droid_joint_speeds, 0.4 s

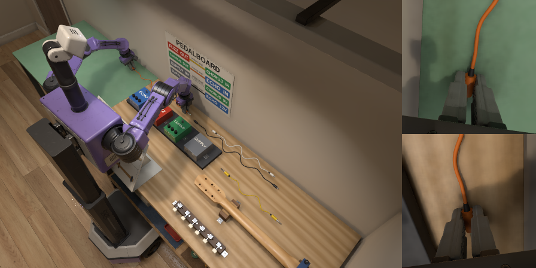R joints 102 -15 15 54 1 -57 137, 591 -45 862, 0 0 -100, 100 -7 0, 13. L joints 94 39 33 45 -26 -56 90, 630 482 865, 17 -1 -98, -98 7 -17, 13. Torso joints 821. Base. Camera -233 -911 2214, 45 40 -80, 66 -75 -1

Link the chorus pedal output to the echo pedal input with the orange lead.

[0.58, 0.07, 0.13, 0.36, 0.16, -0.24, 0.06, 1.00, 0.63, 0.17, -0.12, 0.42, -0.14, -0.30, 0.30, 1.00, 0.003, 0.000, 0.000, 0.000]
